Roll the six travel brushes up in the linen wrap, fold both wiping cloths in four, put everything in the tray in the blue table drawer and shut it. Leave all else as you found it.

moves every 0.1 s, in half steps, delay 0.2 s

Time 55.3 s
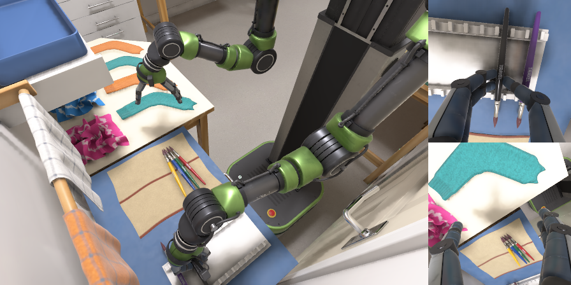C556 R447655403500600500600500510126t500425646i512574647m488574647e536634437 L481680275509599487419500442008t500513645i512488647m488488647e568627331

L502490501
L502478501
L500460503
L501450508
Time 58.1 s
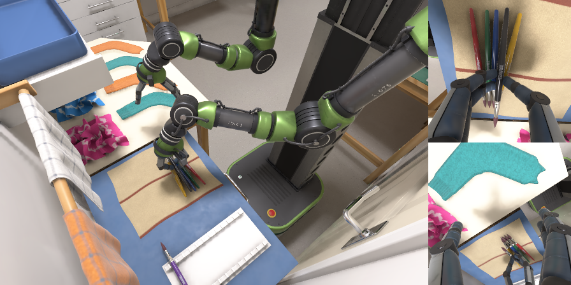C556 R447655403500600500600500510126t500425646i512574647m488574647e536634437 L462677349500600499418500443008t500513645i512488647m488488647e563627351

hold
hold
Lt500492497i500507498m500507498
Lt500497499i500502499m500502499
Lt500501500i500499500m500499500
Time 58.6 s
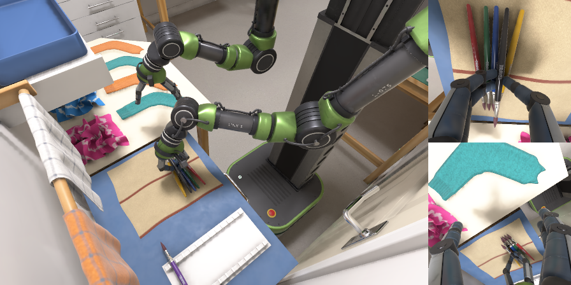C556 R447655403500600500600500510126t500425646i512574647m488574647e536634437 L462679349500600500418500443008t500513645i512488647m488488647e563627350

Lt500502500i500498500m500498500
Lt500503500i500497500m500497500
Lt500504500i500496500m500496500
Lt500508500i500492500m500492500
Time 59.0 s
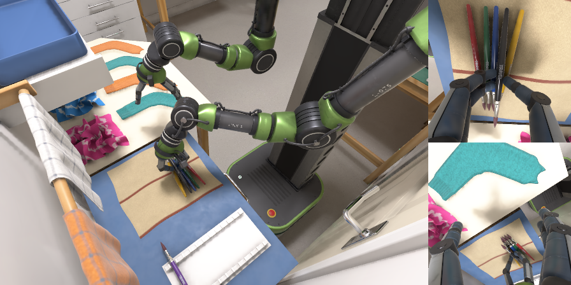C556 R447655403500600500600500510126t500425646i512574647m488574647e536634437 L462679349500600500418500443011t500514645i512486647m488486647e563627350

hold
Lt500505500
hold
hold
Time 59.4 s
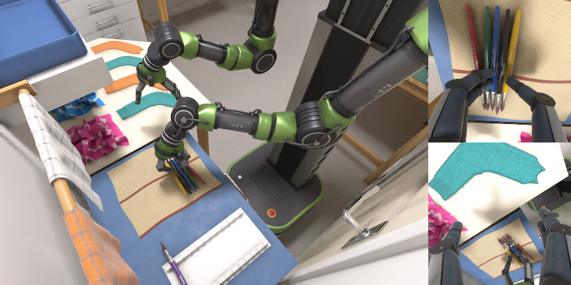C556 R447655403500600500600500510126t500425646i512574647m488574647e536634437 L462679349500600500418500443025t500521645i512480647m488480647e563627350

hold
L503488500
L503476500
L503460495
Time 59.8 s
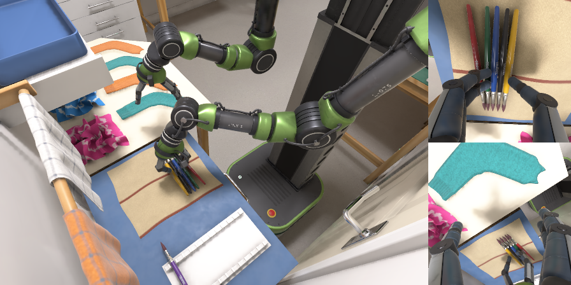C556 R447655403500600500600500510126t500425646i512574647m488574647e536634437 L462679349500600500418500443029t500523645i512478647m488478647e563627350

L503450485498500499500
L505454459497500498500
L509468433493500495500
L511484412492498494500
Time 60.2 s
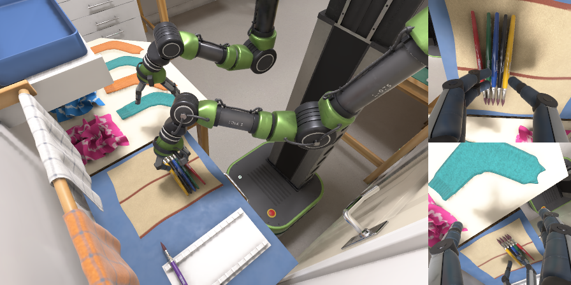C556 R447655403500600500600500510126t500425646i512574647m488574647e536634437 L463673348500600500418500443029t500523645i512478647m488478647e563627350

L513492406492498494500
L511496405492498494500
L511498405490500493500
L511500405489500495500
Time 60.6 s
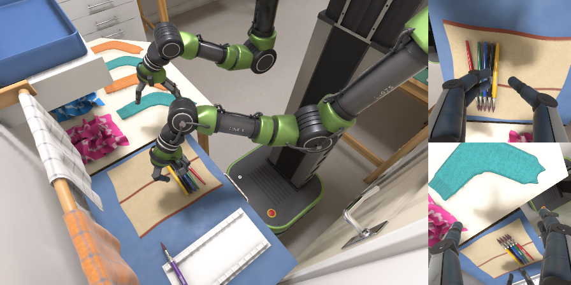C556 R447655403500600500600500510126t500425646i512574647m488574647e536634437 L464669334503600496418500443029t500523645i512478647m488478647e562627347

L513500406491498496500
L513502406492498497500
L513500406495500497500
L513502406497500498500
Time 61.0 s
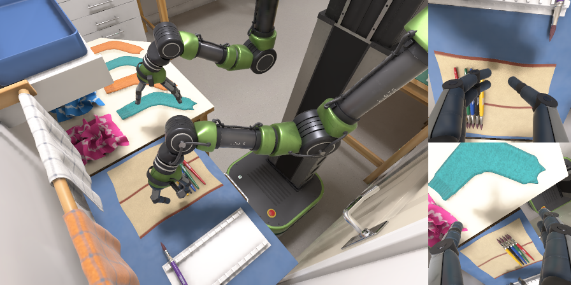C556 R447655403500600500600500510126t500425646i512574647m488574647e536634437 L466669317507599490418500442029t500523645i512478647m488478647e562626342

L513502406497500498500
L511502405
L511502405
L514502404
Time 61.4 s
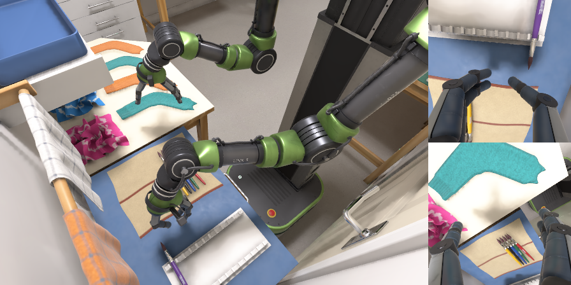C556 R447655403500600500600500510126t500425646i512574647m488574647e536634437 L468670300509599488419500442029t500523645i512478647m488478647e561625337

L514504404
L513508406499500502500
L511516412
L511532437
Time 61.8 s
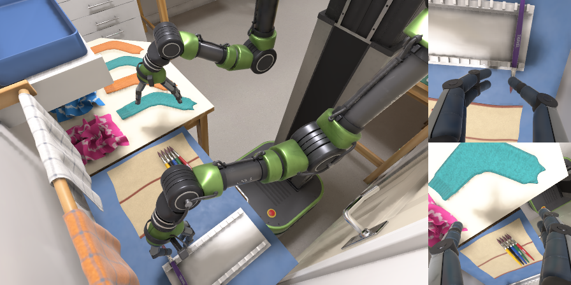C556 R447655403500600500600500510126t500425646i512574647m488574647e536634437 L470670282509599488419501442029t500523645i512478647m488478647e559624331

L508544461
L506546485
L503536495
L502520501
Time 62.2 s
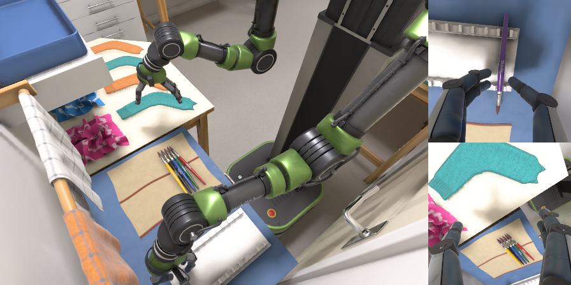C556 R447655403500600500600500510126t500425646i512574647m488574647e537634437 L472676270509599488419500442029t500523645i512478647m488478647e558622326

hold
hold
hold
hold
